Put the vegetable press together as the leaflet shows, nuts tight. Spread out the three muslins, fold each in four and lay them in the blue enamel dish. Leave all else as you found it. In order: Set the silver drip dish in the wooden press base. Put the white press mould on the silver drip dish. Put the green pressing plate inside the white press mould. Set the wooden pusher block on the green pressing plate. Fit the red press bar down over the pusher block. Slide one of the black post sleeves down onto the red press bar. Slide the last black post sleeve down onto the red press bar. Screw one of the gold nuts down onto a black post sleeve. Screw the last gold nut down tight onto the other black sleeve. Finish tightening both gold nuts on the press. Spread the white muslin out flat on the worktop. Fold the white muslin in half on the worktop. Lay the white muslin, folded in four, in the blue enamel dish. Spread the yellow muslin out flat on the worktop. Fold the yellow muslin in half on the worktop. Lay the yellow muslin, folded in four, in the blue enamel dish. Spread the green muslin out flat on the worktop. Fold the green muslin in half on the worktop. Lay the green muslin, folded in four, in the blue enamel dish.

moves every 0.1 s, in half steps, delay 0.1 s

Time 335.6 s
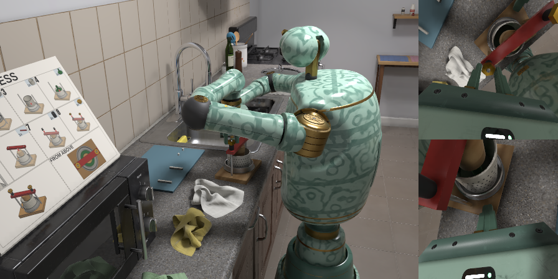C523 R519674615502582442400500496000e568622700 L515643578500600500598500518029e489590511

L500500500500530500500
L500500500500532500500
L500500500500532500500
L501500502500532500500
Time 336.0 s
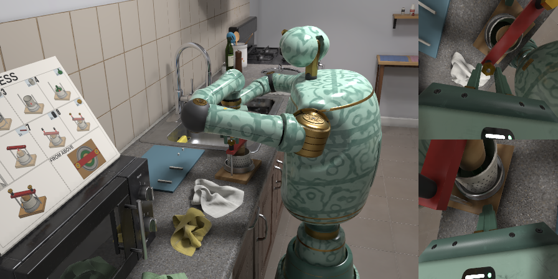C523 R519674615502582442400500496000e568622700 L515643578500600500600500497029e488592511

L501500502500532500500
L501500502500532500500
L500498500500532500500
L500498500500532500500
